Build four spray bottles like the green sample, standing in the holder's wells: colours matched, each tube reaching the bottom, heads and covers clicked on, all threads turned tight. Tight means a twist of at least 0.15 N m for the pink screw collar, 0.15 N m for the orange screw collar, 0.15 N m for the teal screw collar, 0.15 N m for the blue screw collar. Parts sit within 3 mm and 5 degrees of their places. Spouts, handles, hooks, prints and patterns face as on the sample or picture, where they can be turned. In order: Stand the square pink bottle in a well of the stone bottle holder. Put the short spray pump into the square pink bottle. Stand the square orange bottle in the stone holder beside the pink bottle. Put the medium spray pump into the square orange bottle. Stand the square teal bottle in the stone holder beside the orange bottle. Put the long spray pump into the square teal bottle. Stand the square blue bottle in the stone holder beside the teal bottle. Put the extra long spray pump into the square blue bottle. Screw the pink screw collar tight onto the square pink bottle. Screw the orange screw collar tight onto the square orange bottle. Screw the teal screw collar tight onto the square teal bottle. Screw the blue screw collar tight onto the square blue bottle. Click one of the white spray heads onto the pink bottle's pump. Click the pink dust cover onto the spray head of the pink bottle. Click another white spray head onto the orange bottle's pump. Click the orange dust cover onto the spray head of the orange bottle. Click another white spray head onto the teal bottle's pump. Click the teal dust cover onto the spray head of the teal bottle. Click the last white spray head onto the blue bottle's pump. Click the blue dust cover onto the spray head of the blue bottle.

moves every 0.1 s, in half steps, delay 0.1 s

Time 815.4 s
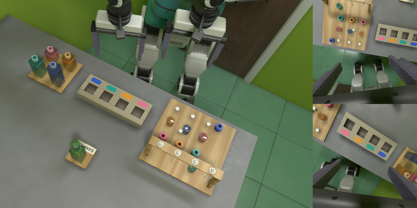C562 R490703398500600500400500508128e432654442 L541679379500600500401500514128e613615402

R496500501 B500500455
L496500501 B500500445
B500500443
B500500450
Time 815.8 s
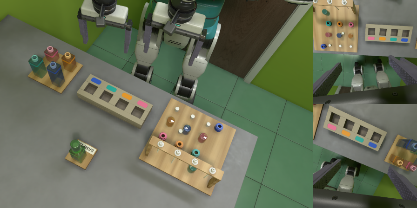C562 R478703408500600500402500521128e427654457 L526679383500600500404500528128e603615397

B500500465
B500500483
B504500488
R502500498 L502500498 B511500478
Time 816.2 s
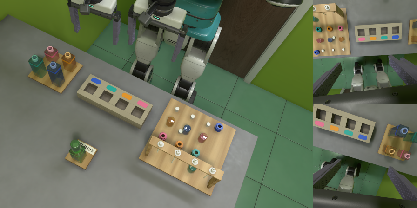C562 R471703415500600500405500530128e425654472 L517679386500600500407500536128e592615392

R498500498 B518499464
B520499459
B515500467
B508500484
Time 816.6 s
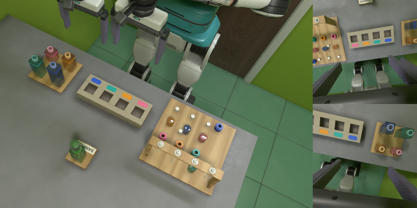C562 R460703418501600500409500541128e420654480 L502679384500600500412500547128e577615382

R506498501 B510500495
B522500496
B533500492
B532500492
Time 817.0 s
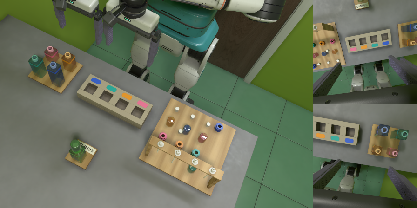C562 R457703414500600499409500542128e418654477 L498678379500600499412500548128e574615377

B520500495
hold
hold
hold
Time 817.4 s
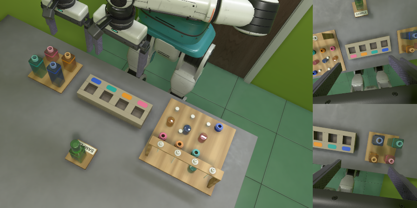C562 R452703409500600500410500543128e414654471 L493679373500600500413500549128e568615369

hold
hold
hold
R500500502 L502500500
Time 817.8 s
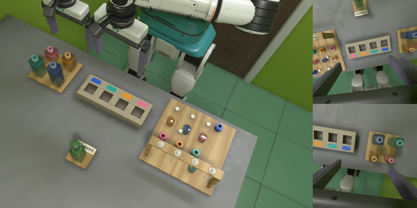C562 R452703409500600500410500543128e414654471 L493679373500600500413500549128e568615369

R494504503 L511506493
R485510506 L525512483
R474516513 L546522470500498500500
R463522519 L566530459
